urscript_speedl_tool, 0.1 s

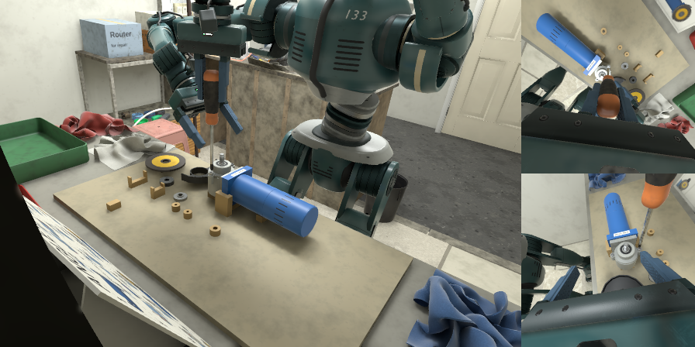R -70 301 733, 60 64 -48, -62 0 -78, 110. L -77 186 649, 0 100 0, -98 0 18, 29. Base. Camera 438, 3 47 88, 100 -7 0

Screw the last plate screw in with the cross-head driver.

speedl(in_tool([0.000, 0.000, 0.000, 0.00, 0.00, 0.00]), a=5) # right
rq_move(0) # right
speedl(in_tool([0.001, 0.004, 0.003, 0.00, 0.00, -0.06]), a=5) # left
rq_move(255) # left
set_base([0.000, 0.000, 0.00])
